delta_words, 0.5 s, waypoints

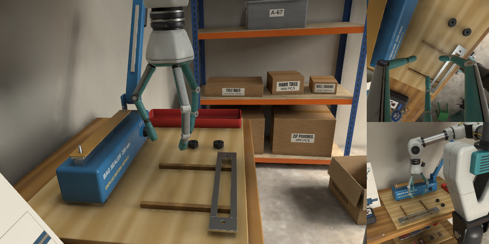R -30 236 531, -1 100 0, 99 1 -17, 71, tips 0 -42 200, 36 21 199, -36 21 199. Base. Camera 349, -2 36 93, 100 6 0

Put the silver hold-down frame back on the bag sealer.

R right 97 down 54 near 41 tipaway 0t500500500i500500500m500500500 B500500500
